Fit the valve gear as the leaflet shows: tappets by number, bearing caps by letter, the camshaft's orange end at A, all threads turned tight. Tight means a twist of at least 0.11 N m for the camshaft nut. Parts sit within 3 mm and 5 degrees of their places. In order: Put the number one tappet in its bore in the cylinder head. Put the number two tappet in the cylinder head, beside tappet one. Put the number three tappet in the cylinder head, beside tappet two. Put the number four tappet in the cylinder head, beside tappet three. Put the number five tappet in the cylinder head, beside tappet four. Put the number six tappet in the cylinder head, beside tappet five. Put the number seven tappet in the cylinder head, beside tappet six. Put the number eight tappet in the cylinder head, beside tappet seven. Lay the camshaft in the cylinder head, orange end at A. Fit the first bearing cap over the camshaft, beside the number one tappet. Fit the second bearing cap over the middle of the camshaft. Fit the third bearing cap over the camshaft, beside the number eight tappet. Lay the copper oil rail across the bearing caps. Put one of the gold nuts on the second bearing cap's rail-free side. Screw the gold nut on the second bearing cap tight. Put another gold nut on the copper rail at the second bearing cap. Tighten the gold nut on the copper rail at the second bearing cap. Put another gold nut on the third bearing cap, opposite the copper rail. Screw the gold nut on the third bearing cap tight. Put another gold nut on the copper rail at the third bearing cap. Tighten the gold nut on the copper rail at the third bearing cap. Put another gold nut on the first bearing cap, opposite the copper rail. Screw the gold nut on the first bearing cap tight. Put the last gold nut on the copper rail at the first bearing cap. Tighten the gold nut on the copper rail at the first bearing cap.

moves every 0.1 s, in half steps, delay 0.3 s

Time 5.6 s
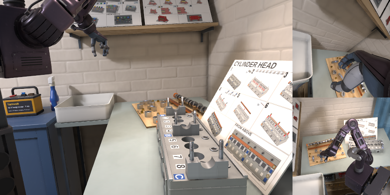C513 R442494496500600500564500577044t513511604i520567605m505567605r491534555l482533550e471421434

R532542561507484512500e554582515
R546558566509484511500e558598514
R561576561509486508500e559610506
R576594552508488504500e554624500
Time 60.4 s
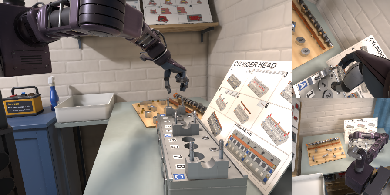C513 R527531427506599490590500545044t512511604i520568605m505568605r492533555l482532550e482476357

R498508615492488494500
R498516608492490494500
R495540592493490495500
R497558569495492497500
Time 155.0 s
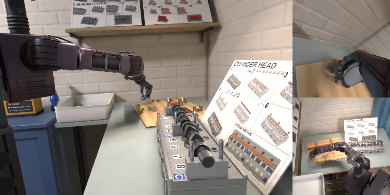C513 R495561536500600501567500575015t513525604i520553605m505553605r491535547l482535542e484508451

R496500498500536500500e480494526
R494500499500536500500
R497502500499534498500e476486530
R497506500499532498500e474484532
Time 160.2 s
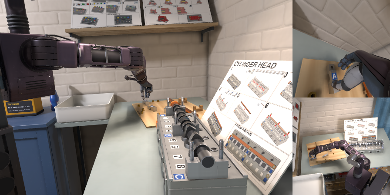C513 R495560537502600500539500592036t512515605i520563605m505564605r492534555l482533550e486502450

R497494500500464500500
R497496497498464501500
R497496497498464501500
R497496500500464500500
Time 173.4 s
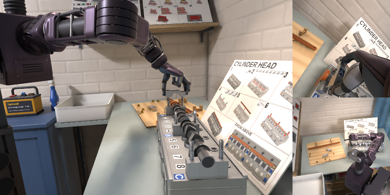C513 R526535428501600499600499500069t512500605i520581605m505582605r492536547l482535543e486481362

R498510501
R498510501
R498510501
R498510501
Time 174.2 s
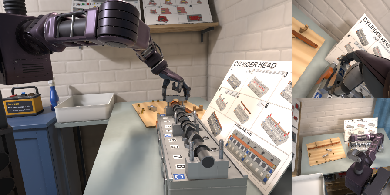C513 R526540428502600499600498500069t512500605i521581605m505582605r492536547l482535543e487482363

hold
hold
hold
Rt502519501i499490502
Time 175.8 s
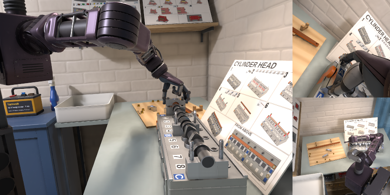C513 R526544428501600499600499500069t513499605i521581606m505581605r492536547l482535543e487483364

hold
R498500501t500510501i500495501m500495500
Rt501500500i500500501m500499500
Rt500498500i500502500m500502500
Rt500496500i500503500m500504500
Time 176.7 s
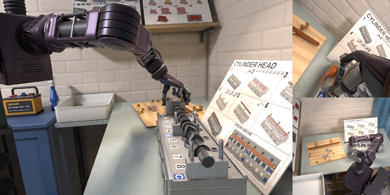C513 R526545428501600499600499500075t513496605i520584606m505583605r492536547l482535543e487484364

Rr500500502l500500503
Rr500501503
R498490501l500500501
R498472501r500501503l500500501
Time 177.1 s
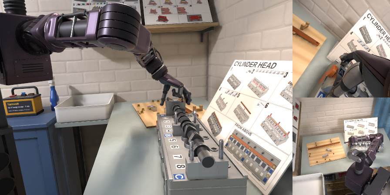C513 R526545428501600499600499500081t513489603i520589604m505590605r492534551l482534546e487484364

R498460510500496500500r500500502l501499502
R496462524500486500500l500500501
R497476541500476500500
R496498555500468500500l500500501
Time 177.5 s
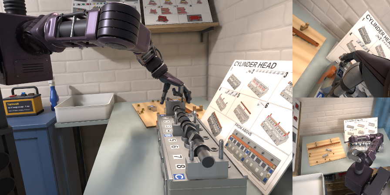C513 R526542428502600499600498500081t513489603i520589604m505590605r492534554l482534548e487483363

R498514564500466500500
R498520567500464500500
R496522565500464500500
R495522563501464502500
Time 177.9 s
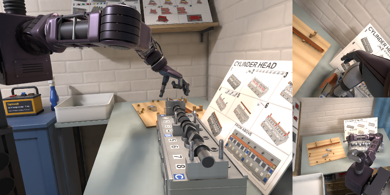C513 R526538435501600499599499515081t513489603i520589604m505590605r492534555l482533550e488485366

R495522563501464502500
R496522565502466499500
R496522565502466499500
R495522563500464500500
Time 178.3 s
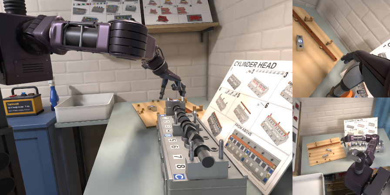C513 R526542449501600499592500540081t513489603i520589604m505590605r492534555l482533550e491491373

R495522563500464500500
R497522562500464500500
R498522564501464502500
R496522565501464502500
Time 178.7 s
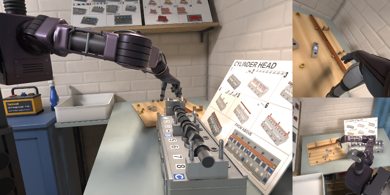C513 R525547462501600500579500562081t513489603i520589604m505590605r492534555l482533550e493497381

R495522563502466499500
R495522563502466499500e505512553
R495520561500466500500
R497518554500470500500
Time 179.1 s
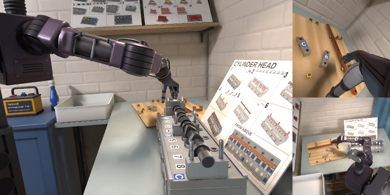C513 R525552475500600500560501580081t513489603i520589604m505590605r492534555l482533550e495503391

R497514544502476499500
R495510532502482499500
R496504521502488499500
R498502510
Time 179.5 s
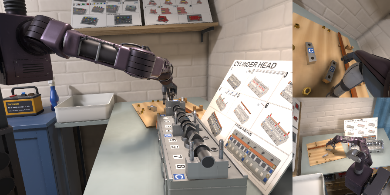C513 R524557487500600500539501592081t513489603i520589604m505590605r492534555l482533550e495505403

hold
hold
hold
hold
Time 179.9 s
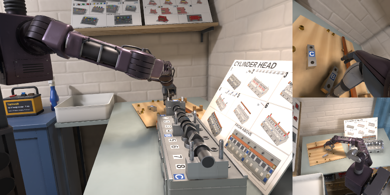C513 R524558492500600500531500595081t513489603i520589604m505590605r492534555l482533550e495507408

hold
R497498497
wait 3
R496512501498500501500
R496522501
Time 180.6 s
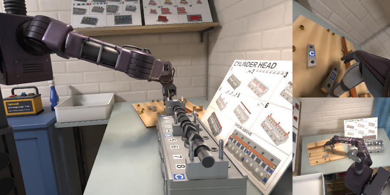C513 R524558492500600500531500595081t513489603i520589604m505590605r492534555l482533550e495507407

R496528501
R497528500499500498500
R497528500
R497526500
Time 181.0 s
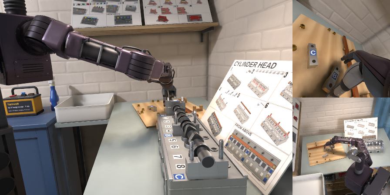C513 R524561492499600500531500595081t513489603i520589604m505590605r492534555l482533550e495508408

R497520500
R497512500
R497506500
hold
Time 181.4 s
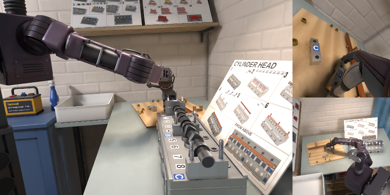C513 R524567492500600499531501595081t513489603i520589604m505590605r492534555l482533550e493510409

hold
hold
hold
Rt500505502i500493502m500495500
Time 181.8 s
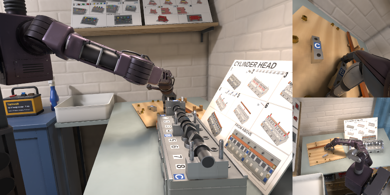C513 R524569492500600499531501595081t513489603i520589604m505590605r492534555l482533550e493511410

Ri499490502
hold
Rt500506500i500495500m500495500
Rt500501500i500502500
Rm500495500
Rm500495500
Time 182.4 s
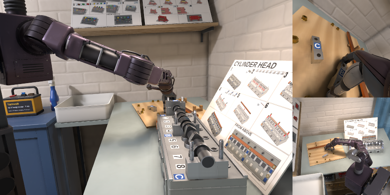C513 R524569492500600499531501595078t513493604i520581606m505585605r492534555l482533550e493511410

Rt500502501m501500500
Rt500510502i500496501m500497500l500500499
Rt500518502i500492501m500494500r500500497l500500498
R497496500t500521501i499491501m500491499l501500498
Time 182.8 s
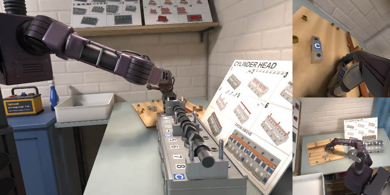C513 R524569492500600499531501595076t513493604i520584606m505580605r492534555l482533550e493511410

R498482501t500518501i499491501m500489500l501500498
R500462500t500516501r499500498l501500498
R499438498r499500498
R497418500r500500498l500500498
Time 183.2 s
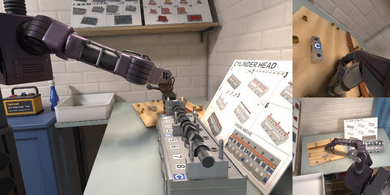C513 R524568492500600499531501595070t513499605i520582606m505581605r492534553l482533549e493511410

R497402497
R497394490500504500500r500500498l500500498
R498400466500516500500e513452459
R499414439500528500500
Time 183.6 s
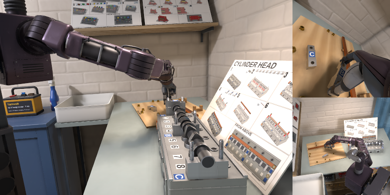C513 R524555492500600499531501595070t513499605i519581606m505581606r492534551l482533546e495506408

R499444413500532500500r500501498l500501498
R500470396498534501500
R501488388498536501500
R501492388500536500500
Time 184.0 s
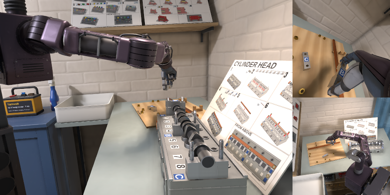C513 R524536483500600500543500590070t513499605i519581606m505581606r492534549l482533545e497497400

R500494386500534500500
R500494386498534501500i500491501r500501499l500501499
R500494386500534503500
R500494386498536501500
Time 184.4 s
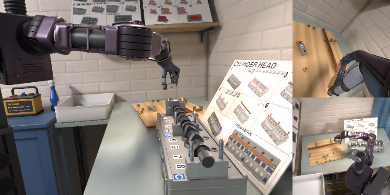C513 R525533460501600500564500577070t513499605i519581606m505581606r492535548l482534543e494491379

R501494388498534501500
R501494388498534501500
R502492389500534500500e442448442
R501494388500534500500e438454447
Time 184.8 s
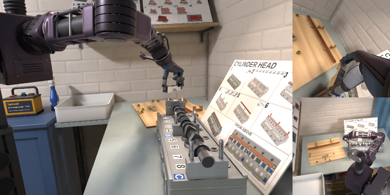C513 R525532437500600500581500558070t513499605i520581606m505581606r492536547l482535542e486480362

R501494388500536500500e439456454
R500494389498536501500e442454464
R502494395498532501500
R503496402498530501500
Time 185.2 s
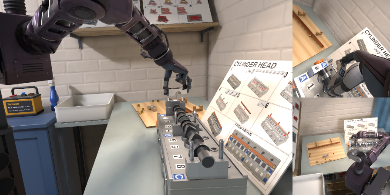C513 R526531413500600500593500537070t513499605i520581606m505581606r492536547l482535542e474468349

R502496413498528501500
R500498425497524500500
R501504438499520498500
R500512453500514500500
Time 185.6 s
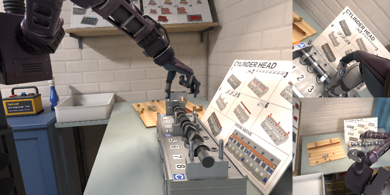C513 R527530392499600500599501514070t513498605i520581606m505581606r492536547l482535542e462460343

R500518474500508500500
R499522493
R500514503
hold
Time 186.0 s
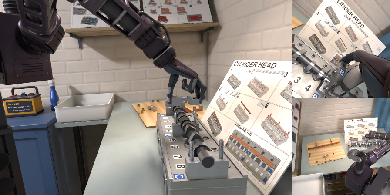C513 R527532379499600501600501502070t513498605i520581606m505581606r492536547l482535542e457457340

hold
hold
hold
hold
R501500504
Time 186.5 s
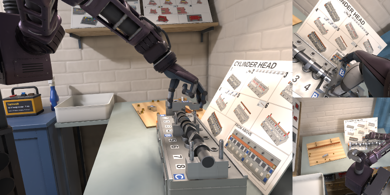C513 R527534379499600500600501501070t513499605i520581606m505581606r492536547l482535542e457458340

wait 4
R498500504497500500500
R498504504493500498500
R498508504
R498510504
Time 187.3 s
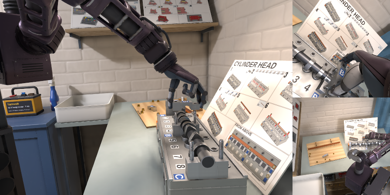C513 R527534379499600500600501501070t513499605i520581606m505581606r492536547l482535542e458459340

R498510504
R500510503
R500510503
R500510503
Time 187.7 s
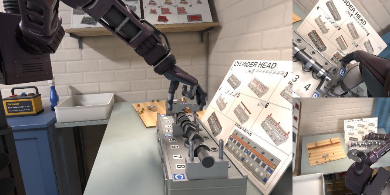C513 R527536379500600497600500501070t513498605i520581606m505581606r492536547l482535542e459459341

R498512501
R498512501
R498510501
R500510503
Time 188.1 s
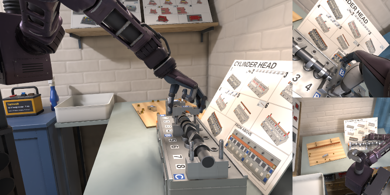C513 R527538380500600497600500501070t513499605i520581606m505581606r492536547l482535542e460461341

R498510504
R497512503
R498512501
R500510503
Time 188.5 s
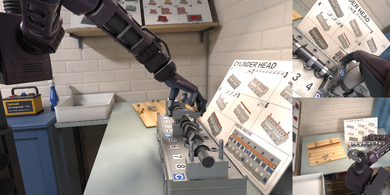C513 R527541379500600497600500501070t513498605i520581606m505581606r492536547l482535542e460462341

R500510503
R498510501
R498508501t500515501i500491501m499489499
hold
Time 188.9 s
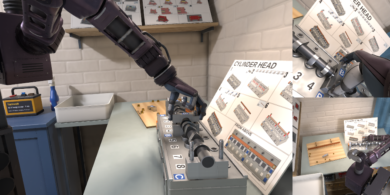C513 R527543380500600497600500501070t513498605i520581606m505581606r492536547l482535542e461463341

hold
Rt500511501i500494501m500493500
Rt500503500i500499500m500498500
Rt500499500i500502500m500502500
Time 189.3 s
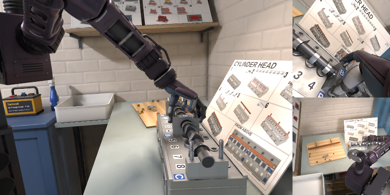C513 R527545379500600497600500501070t513498605i520581606m505580605r492536547l482535542e462464341

Rt500497500i500504500m500504500
Rt500495499i500505499m500507500
Rt500494499i500505499m500508500r500498502l500499501
Rt500494498i500503499m500505500r500499505l500498504
Rt500497499i500504499r500499504l501497504
Rr500500503l501499505
Rr500500504
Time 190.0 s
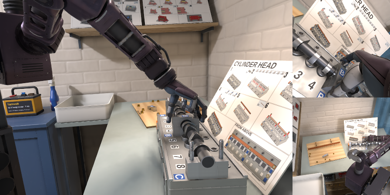C513 R527545379500600497600500501081t513492604i520585606m505587605r492535547l482535543e462464341

Rm501500500
Rr500500503l500500502
hold
hold
